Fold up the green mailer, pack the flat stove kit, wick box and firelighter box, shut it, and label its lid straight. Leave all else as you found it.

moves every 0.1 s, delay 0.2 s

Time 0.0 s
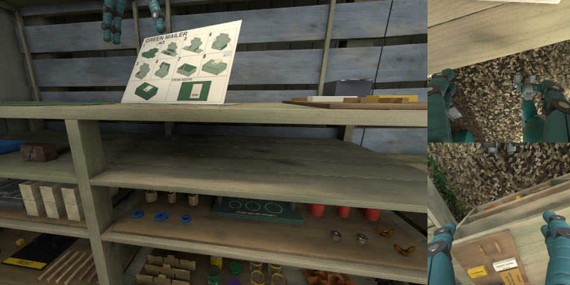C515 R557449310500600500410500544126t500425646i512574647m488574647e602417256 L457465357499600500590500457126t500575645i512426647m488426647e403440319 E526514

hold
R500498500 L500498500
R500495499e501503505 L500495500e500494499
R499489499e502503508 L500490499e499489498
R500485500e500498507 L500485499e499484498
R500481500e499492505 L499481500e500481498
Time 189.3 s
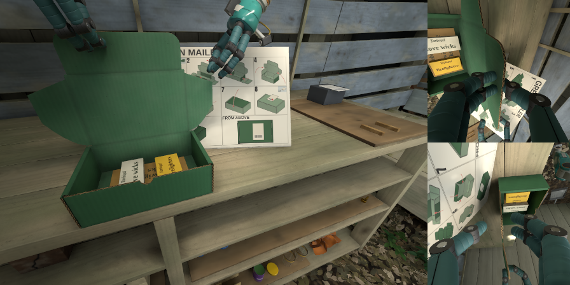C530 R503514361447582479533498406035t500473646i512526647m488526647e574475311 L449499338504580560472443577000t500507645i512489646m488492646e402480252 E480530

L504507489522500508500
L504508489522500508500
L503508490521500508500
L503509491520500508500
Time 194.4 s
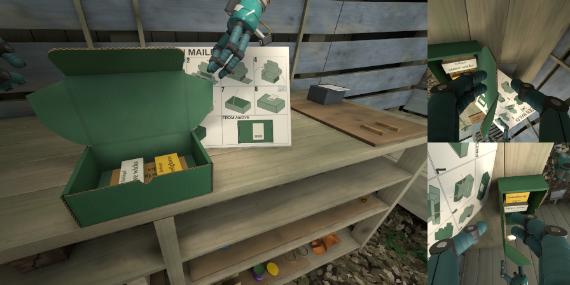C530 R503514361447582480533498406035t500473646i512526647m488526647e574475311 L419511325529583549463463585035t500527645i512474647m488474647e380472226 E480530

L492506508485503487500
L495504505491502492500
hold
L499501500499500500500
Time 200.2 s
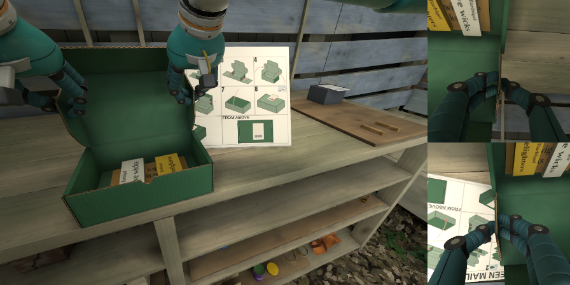C530 R489525343481579558405500469000t500491645i512505646m488506647e576484309 L437525324478579556407500463000t500507646i512493646m488492646e392483242 E480530

R503510488513504504500 L506510489513496505500
R506515484520502506500 L507515484519498507500
R507518482523500507500 L507518482522500509500
R507520484522498507500 L506519484521502509500
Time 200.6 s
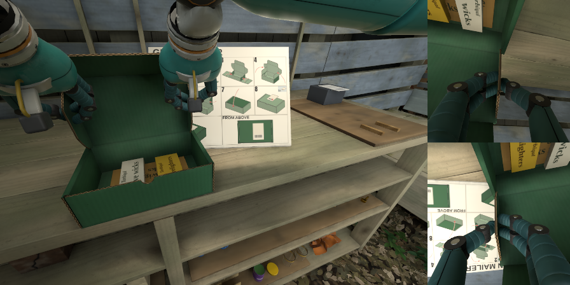C530 R489527339483568571402498479000t500491645i512505646m488506647e573489308 L439528320468568565412503453000t500507645i512493646m488492646e395487244 E480530

R506519487520497506500 L504519487519502509500
R506519490519497505500 L502519489518503509500
R505518492518497503500 L501518491516504509500e502517491
R504516494515497502500 L500516494513504508500
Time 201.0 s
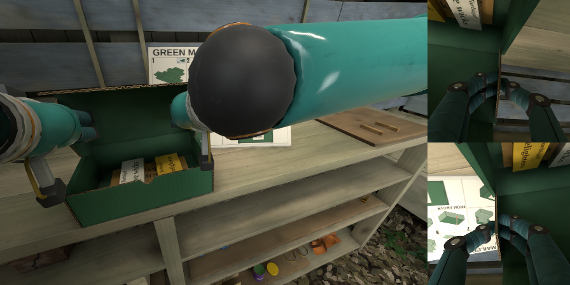C530 R492534332475540588403495475000t500491645i512505646m488506647e577499304 L442534314463541583410506457000t500507645i512493646m488492646e395498239 E480530

R502511497510497501500 L500511497508502506500
L499506499503501504500
R500503501502500499500 L499502501501500502500
Rt500516492i500491496m500489495
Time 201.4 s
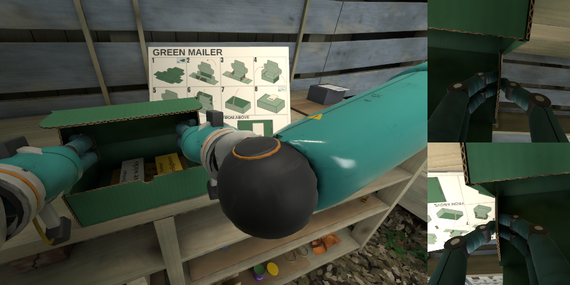C530 R493538330469523592405497469000t500491645i512506646m488506647e579506301 L442538311464524590408504462000t500507645i512493646m488492646e395504235 E480530

hold
R500501502
Lt500492496i500506498m500506498
Lt500501500i500501500m500501500
Lt500501500i500499500m500499500
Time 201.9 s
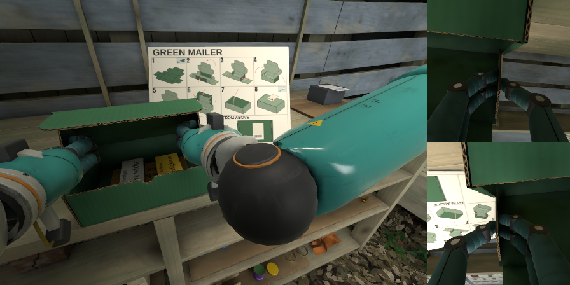C530 R494538330470522593405497470000t500491645i512506646m488506647e579507300 L442539311464523590408504462000t500507645i512493646m488492646e395504235 E480530

Lt500502500i500497500m500497500
Lt500502500i500495500m500496500
Lt500508499i500492500m500492500
Lt500518499i500484500m500484500
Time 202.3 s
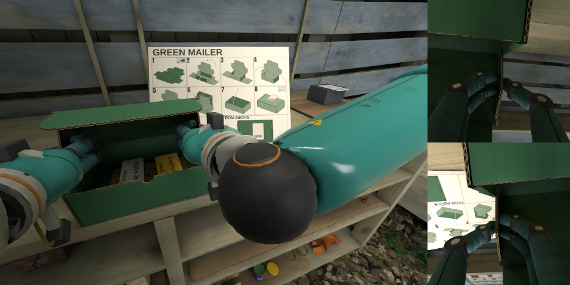C530 R494538330470522593405498470000t500491645i512506646m488506647e579507300 L442539311464523590408503462003t500511646i512491646m488490646e396504235 E480530

Lt500524499i500478500m500477500
Lt500525499i500475500m500474500
Lt500518500i500479500m500480500
Li500487500
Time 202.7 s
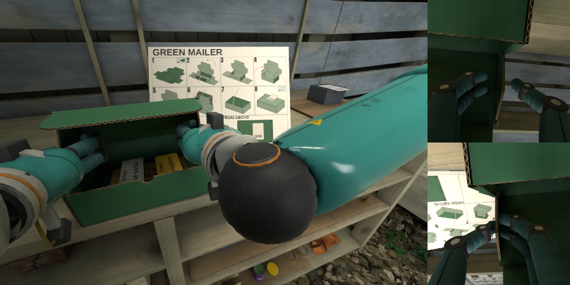C530 R494538330470522593405498470000t500491645i512506646m488506647e579506300 L442539311464523590408503462042t500531645i512473647m488472647e396504235 E480530

Lm500495500
hold
hold
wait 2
L503499492498499501500
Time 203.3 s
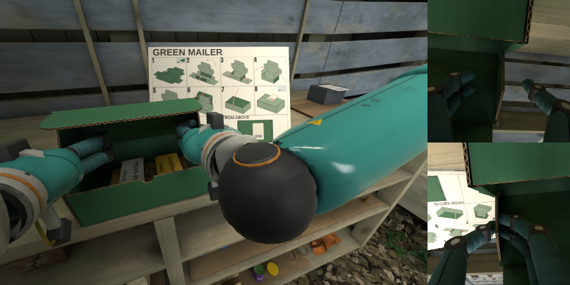C530 R494538330470522593405498470000t500491645i512506646m488506647e579506300 L442539311464523590408503462071t500545646i512456647m488456647e396504235 E480530

L509496478495496502500
L511494470494495502500
L507494470494497502500
L493496475495503499500e484490488
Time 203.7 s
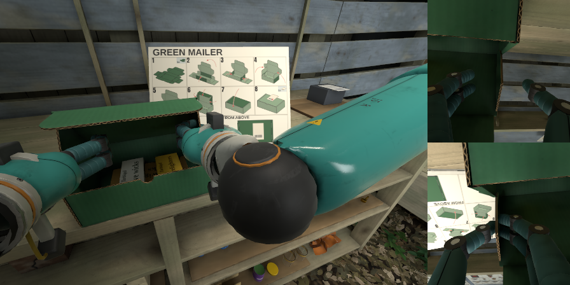C530 R494538330470522593405498470000t500491645i512506646m488506647e579506300 L445537305460526588409500459072t500545646i512456647m488456647e397506236 E480530

L474497481496511496500
L463498489495517493500
L461499499494519490500
L465501514491518486500
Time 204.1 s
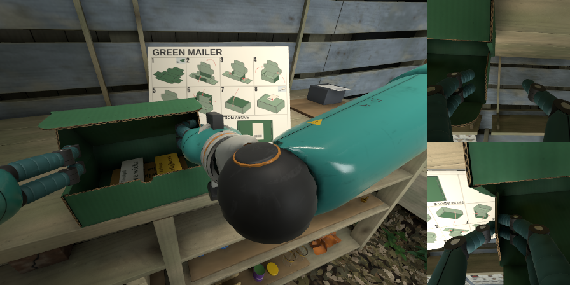C530 R494538330470522593405498470000t500491645i512506646m488506647e579506300 L439536295469534589405500467072t500545646i512456647m488456647e389501229 E480530

L470504531487516484500
L475504543485514482500e493453495
L478504550484512482500
L482503546485511484500
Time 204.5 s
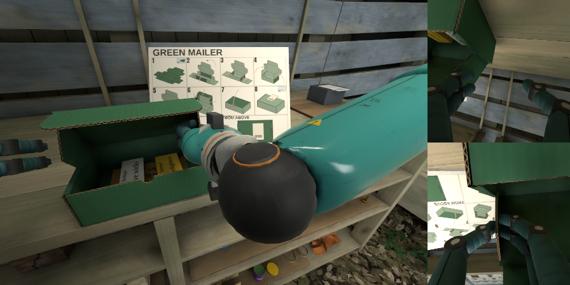C530 R494538330470522593405498470000t500491645i512506646m488506647e579506301 L426538303499550587402516490072t500545646i512456647m488456647e374478210 E480530

L489501537489509487500
L494502528491507489500
L495504526491506490500
L498503527491506490500
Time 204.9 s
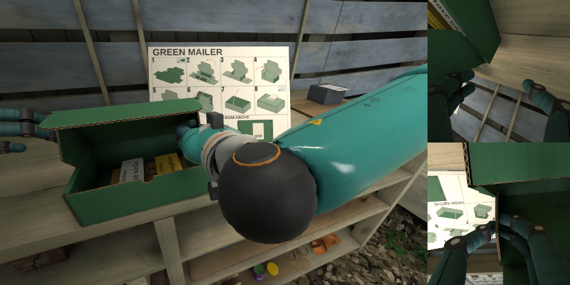C530 R494538330470522593405498470000t500491645i512506646m488506647e579506300 L420539320524563574407536499072t500545646i512456647m488456647e377463219 E480530

L504502528490508489500e545468556
L511502528488509488500e547485553
L524503525485511488500e543505545
L538504522484513487500e537523537
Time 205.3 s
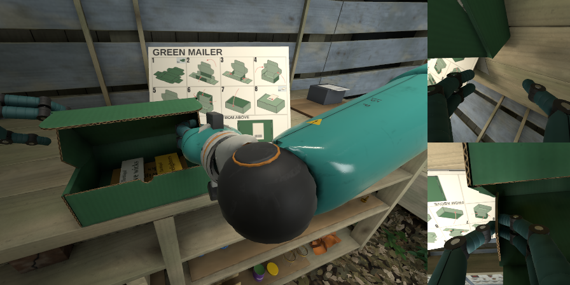C530 R494538330470522593405498470000t500491645i512506646m488506647e579506300 L420540331542567562414551503072t500545646i512456647m488456647e390449240 E480530

L544505516485513487500e529533529
L544507510487511489500e523537521
L535508502492507493500e511525510
L525508494497502497500e499510501
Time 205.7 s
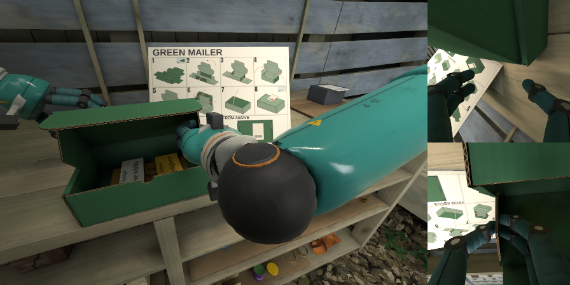C530 R494538330470522593405498470000t500491645i512506646m488506647e579506300 L437542339563568537426567504072t500545646i512456647m488456647e407457256 E480530

L514508492499500499500
hold
hold
Rt500514493i500493497m500490496
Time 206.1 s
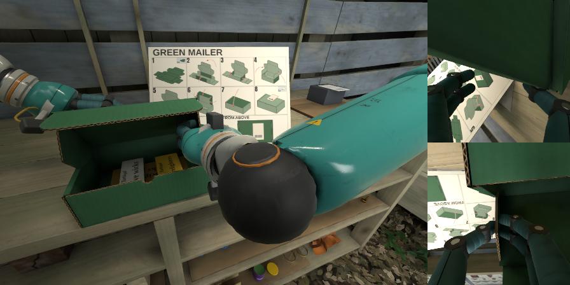C530 R494538330470522593405498470000t500491645i512506646m488506647e579507300 L446545338567567531429570504073t500546645i512456647m488456647e409463258 E480530

Rt500506497i500497499m500496498
Rt500499500i500501500m500501500 Lt500499500
Rt500498500i500502500m500502500
Rt500497500i500503500m500503500 Lt500498500
Rt500497500i500504500m500504500
Rt500490500i500511500m500512500
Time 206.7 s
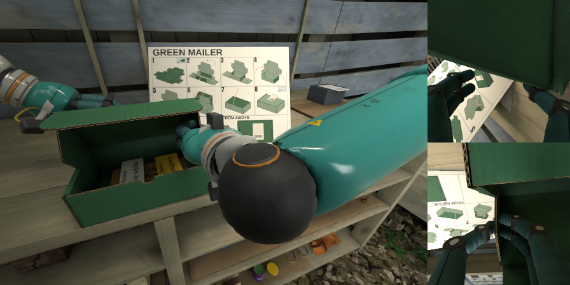C530 R494539330470522593405498470001t500489645i512507646m488508647e579507300 L446545338568567531429570504073t500546645i512456647m488456647e409463258 E480530

Rt500486500i500514501m500514500
Rt500489500m500511500
Rt500496500i500506500
Rt500501500
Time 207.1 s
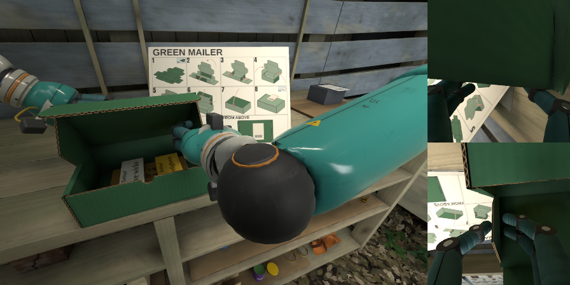C530 R493539330470522593405498470021t500479645i512517646m488517647e579507300 L446545338568567531429570504072t500545645i512456647m488456647e409463258 E480530

Ri500501500
R501499499
R504497487499502498500e496500501
R508495473497505495500e490505500 Lt500501500
R512494469496506492500e489506499 Lt500501500
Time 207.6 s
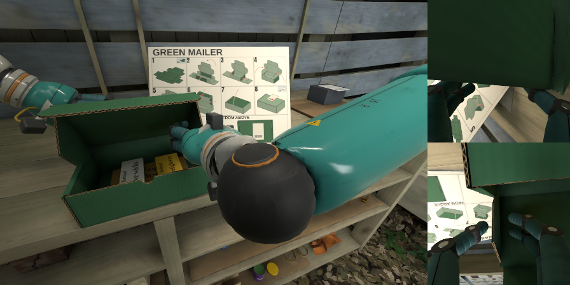C530 R494539330470522593405498470030t500476645i512523647m488523647e579506300 L446545338568567531429570504071t500545645i512456647m488456647e409463258 E480530

R515493475495506491500
R523488490494504488500
R531485505492502484500
R534480515490501481500
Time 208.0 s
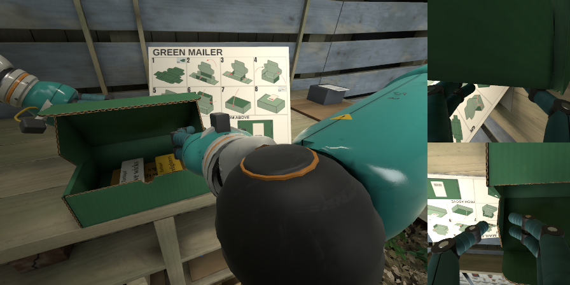C530 R499536319479530593403506477030t500476645i512523647m488523647e576508300 L446545338568567531429570504072t500545645i512456647m488456647e409463258 E480530

R532476517488500479500 Li500501500
R518470516488497479500
R501466512489494481500
R482464505489491486500e483463514
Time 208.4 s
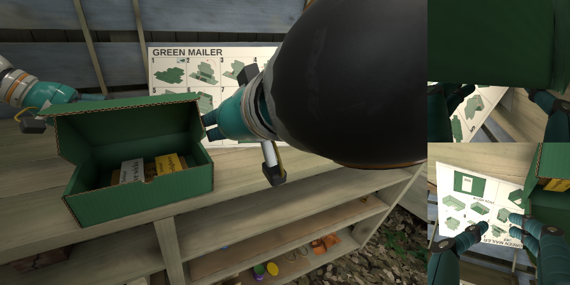C530 R512528323491547588407528476030t500476645i512523647m488523647e585496304 L446545338568567531429570504072t500545645i512456647m488456647e409463258 E480530

R467465499488490491500e473463513
R458474491487490500500e472470510
R454485484486492510500e476486505
R454497479486494517500
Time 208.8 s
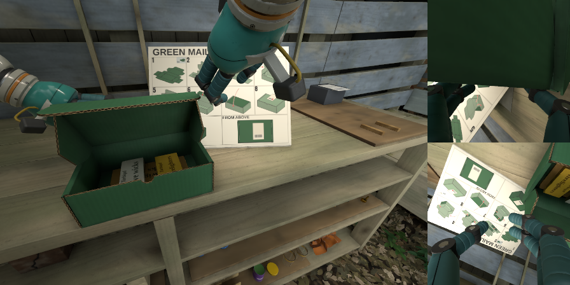C530 R507514326493562578419542459030t500476645i512523647m488523647e580480309 L446545338568567531429570503072t500545645i512455647m488456647e409463258 E480530

R454500477487495520500
R455503476486496522500
R455504476486496522500
R455505477487496522500
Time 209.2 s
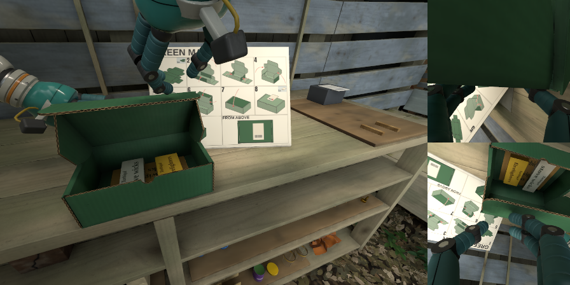C530 R486511317471573563418515445030t500476645i512523647m488523647e570479310 L446545338568567531429570503072t500545645i512455647m488456647e409463258 E480530

R457505477488496521500 Li500502500
R464509481491497516500
R473514486495498508500
R484512492498499503500
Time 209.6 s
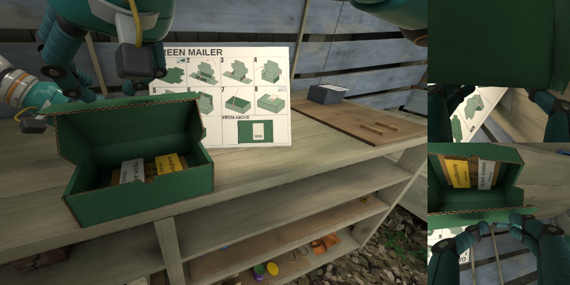C530 R466513307446570546422478441030t500476645i512523647m488523647e564491308 L446545338568567531429570503072t500545645i512455647m488456647e409463258 E480530

L500501500
hold
hold
R501510497502500501500 L499500499501500500500t500499500
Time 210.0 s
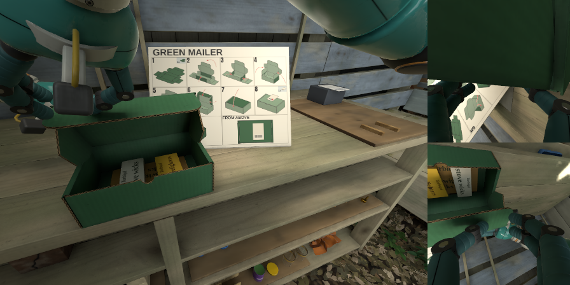C530 R458516303440568542425469442030t500476645i512523647m488523647e560496306 L446545338568567531429570504072t500545645i512456646m488456647e409463258 E480530

R502520494504500502500
R501522496505500502500 L499500499501500501500
R500518502506500502500 Li500499500
R498515506506500502500 L499500500i500499500
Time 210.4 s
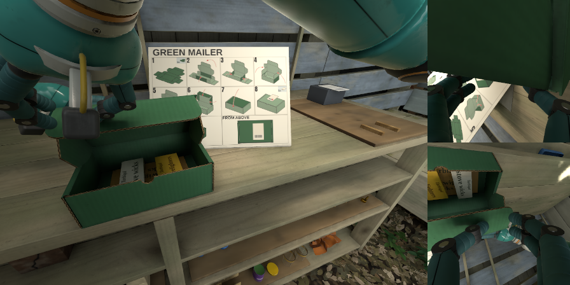C530 R459520302439566544425470441029t500476645i512523647m488523647e561500305 L446545337568567531429570504071t500545645i512457647m488456647e408463258 E480530

R497515507505500502500
R496513508505500502500t500498501 Lt500501500
R497512508505500502500
R498512506504500501500
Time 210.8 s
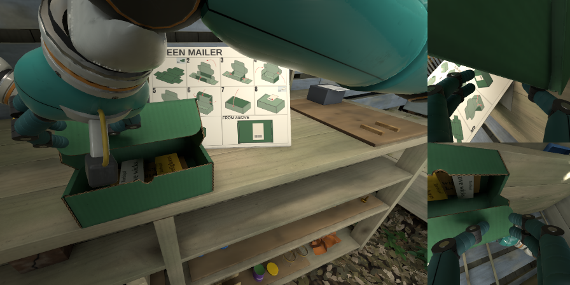C530 R458527303437560549426473438028t500477645i512523647m488523647e563504303 L446545337567567531428570505071t500544646i512456647m488456647e408463258 E480530

R499513503503500501500t500497501 L500500500500500500500
R500514500502500501500t500495502 L500500499502502501500
R501515498502500501500 L500501498504504502500
R501514498502500501500 L500501497505505502500
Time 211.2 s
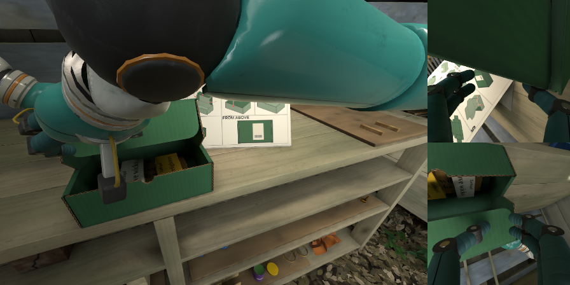C530 R458531305436555553427475437027t500479645i512523647m488523647e564508301 L446545337567567531428570505072t500545646i512456647m488456647e408463258 E480530

R502514497502500501500t500495501 L501501496506506502500
R502514497502500501500 L501503495506507503500
R502513497502500500500 L500503495506507503500
R501513497502500500500 L500503495506507503500
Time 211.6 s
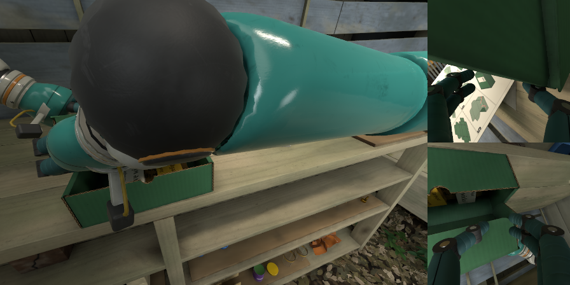C530 R458537303435553554427476436029t500477646i512523647m488523647e566512299 L446545336568567532427567515072t500545645i512456647m488456647e407463257 E480530

R501512497 L500504495506507504500i500501500
R501510498e502503498 L501504495506506503500
R501507498e502501499 L501504495506506503500i500502500
R501504498e501501499 L500504494505506503500i500502500
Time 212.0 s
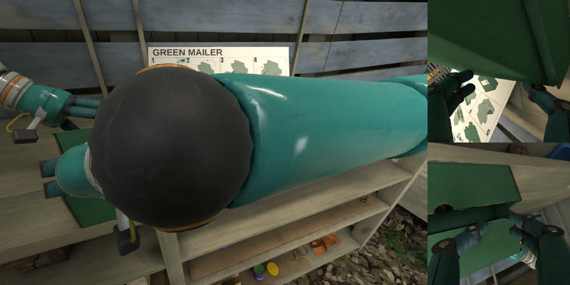C530 R459542302435551556427478435030t500476646i512523647m488523647e567516296 L446545335567567532426562527073t500545645i512454646m488456647e405463256 E480530

R502501497t500497500 L500505494505507504500i500503500
R509493496 L499506493507508504500
R518485497501500499500 L499506493509509505500
R527486504504499496500t500499500 L498507492510511506500i500504500
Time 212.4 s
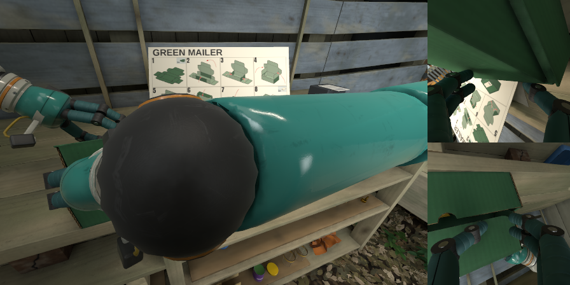C530 R460545300435551556427477435031t500474646i512523647m488523647e567517295 L446546334567567532426557537073t500545646i512454646m488456647e404463255 E480530

R533490512507498493500 L499507493511513506500
R539494519510498490500t500502500 L498508493512513506500
R541496523511498489500t500502500e535473508 L498507493512512506500i500504501
R542497524511498488500e536471506 L497506495510510506500i500504501
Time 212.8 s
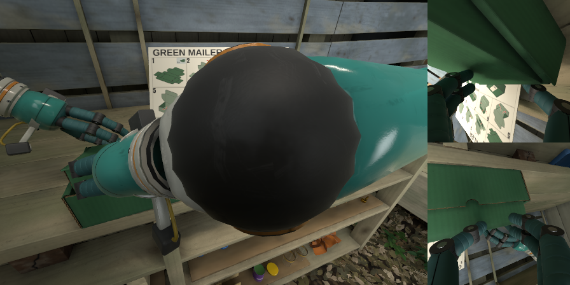C530 R470540302437552557427485433032t500474645i512523647m488523647e576512298 L446547332568566531430546555073t500545646i512455646m488456647e402464253 E480530

R543497524511498488500e536471502 L497506496508508505500
R543498524511498488500e536471498 L498504497507506503500i500504500
R542498523511498488500 L498504497506505503500
R542497524511498488500 L498504498
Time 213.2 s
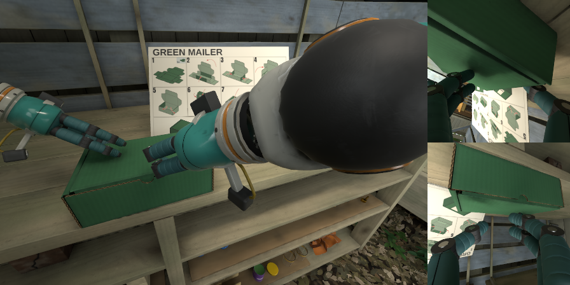C530 R489538312444552564429509430030t500476645i512523647m488523647e592500300 L445549330568567531436532570072t500545646i512456647m488456647e400466252 E480530

R541498523511498489500
R535498520509498491500 L499503500500501501500
R527499515507499493500
R515500508504500495500
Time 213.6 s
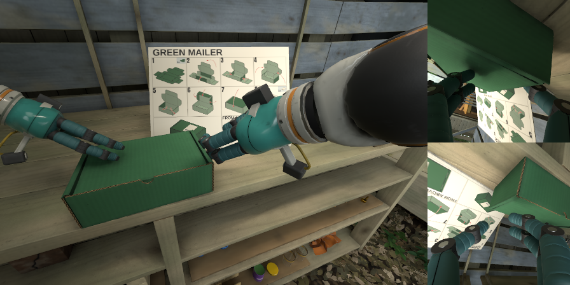C530 R507537322450550571435532431030t500476645i512523647m488523647e607488296 L445549329568566532439527574072t500545646i512456647m488456647e399467251 E480530

R505500503501500498500
hold
Li500503499
hold
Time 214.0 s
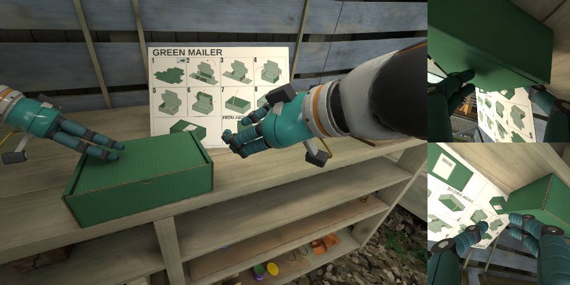C530 R515536326453549573438541433030t500476645i512523647m488523647e612484294 L445549330568567531439527574072t500545646i512456647m488456647e399467251 E480530

hold
R499500500
Li500503500
R499500500
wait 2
Li500503501
R508501504502500498500 L498496501t500503500i500499501m500497500
R522502512506499494500 L497486504
